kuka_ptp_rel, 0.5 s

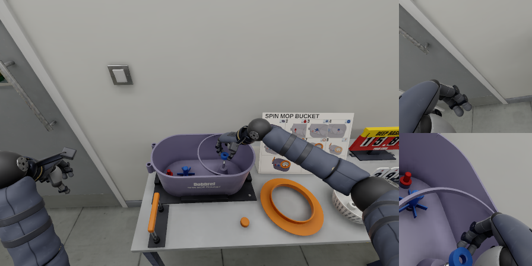R joints 55 44 -59 96 61 -60 8, 592 -168 151, 0 0 -100, 81 59 0, 26, tips 15 26 124, 24 67 125, 5 66 125, -10 42 56, -22 42 51. L joints 21 13 20 126 4 -113 4, 469 378 222, 0 -1 -100, -92 -39 0, 47, tips 15 -16 124, 24 -78 125, 6 -78 125, -10 -40 66, -21 -38 59. Torso joints 739. Base. Camera 135 -9 674, 76 -8 -65, -11 -99 0

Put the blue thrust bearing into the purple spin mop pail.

R: PTP_REL {A1 -2.50, A2 -0.01, A3 -0.12, A4 -1.23, A5 -0.49, A6 3.26, A7 -1.01}
R: GRIP(11.0)
R: SET_thumb({thumb_x -1.0, thumb_y -0.3, thumb_z 0.1})
L: PTP_REL {A1 -0.02, A2 0.01, A3 0.05, A4 -0.02, A5 0.04, A6 0.02, A7 -0.02}
L: GRIP(47.3)
